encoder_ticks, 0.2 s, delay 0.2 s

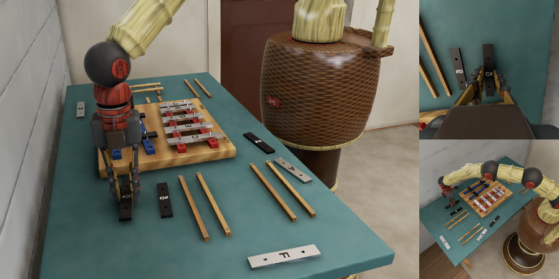R joints -16 62 18 45 0 54 -53, 791 213 33, 0 0 -100, 93 -37 0, 24. Torso joints 270. Base. Camera 968 864 488, -46 -76 -46, -85 52 -1
1871,2759,2254,2562,2050,2662,1445,24,270,0,0,2048

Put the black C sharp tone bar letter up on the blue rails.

1899,2640,2286,2656,2053,2656,1629,15,270,0,0,2048
